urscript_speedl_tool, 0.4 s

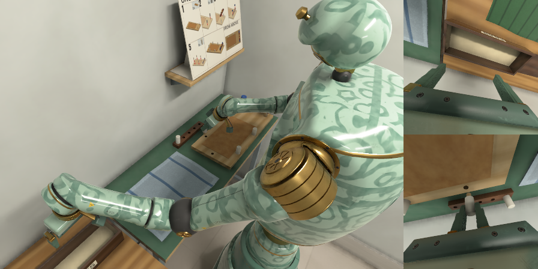R 66 800 948, -44 85 30, -56 0 -83, 20. L -325 702 366, -22 97 13, -49 1 -87, 110. Base. Camera 882, 4 67 74, 100 -6 0

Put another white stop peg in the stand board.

speedl(in_tool([0.014, -0.010, -0.001, 0.00, 0.01, 0.00]), a=5) # right
rq_move(254) # right
speedl(in_tool([0.000, 0.000, 0.000, 0.00, 0.00, 0.00]), a=5) # left
rq_move(0) # left
set_base([0.000, 0.000, 0.000])
